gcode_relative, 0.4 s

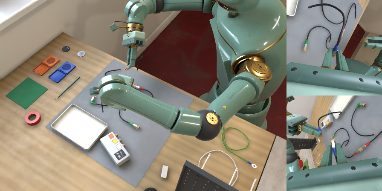R 607 126 160, 14 78 -61, 44 -60 -67, 13. L 621 264 145, -18 -54 -82, -30 -76 57, 13. Camera 594 825 885, -3 -60 -80, -100 5 0

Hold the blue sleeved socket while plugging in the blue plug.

T1 G91 G1 X1.2 Y-7.6 Z0.8 A4.1 B3.3 C2.8 S0.0
T2 G91 G1 X13.7 Y-20.5 Z4.3 A-7.7 B5.7 C13.2 S0.0
